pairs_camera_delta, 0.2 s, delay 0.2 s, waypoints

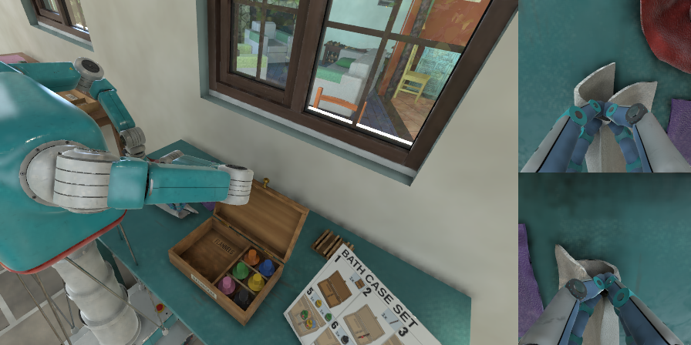R -306 135 971, -10 78 62, -98 2 -18, 2, tips 0 -4 124, 5 0 127, 0 12 122, -14 0 123. L -489 38 1071, -10 78 61, -17 -62 77, 5, tips 0 5 123, 5 0 124, 0 -13 122, -12 0 122. Base. Camera 811, 10 -78 -61

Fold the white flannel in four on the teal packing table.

R: position x=-19 y=+22 z=-18 rotation rx=-0.1 ry=+0.0 rz=+0.0 grip=-2 thumb thumb_x=+0 thumb_y=+25 thumb_z=-19 index index_x=-40 index_y=+0 index_z=-32 middle middle_x=+0 middle_y=-30 middle_z=-22 ring ring_x=+31 ring_y=+0 ring_z=-22 | L: position x=-19 y=+21 z=-18 rotation rx=+0.5 ry=+0.5 rz=+0.4 grip=-5 thumb thumb_x=+0 thumb_y=-22 thumb_z=-16 index index_x=-31 index_y=+0 index_z=-28 middle middle_x=+0 middle_y=+28 middle_z=-20 ring ring_x=+30 ring_y=+0 ring_z=-22 | base forward=+0 left=+0 turn_left=+0.1
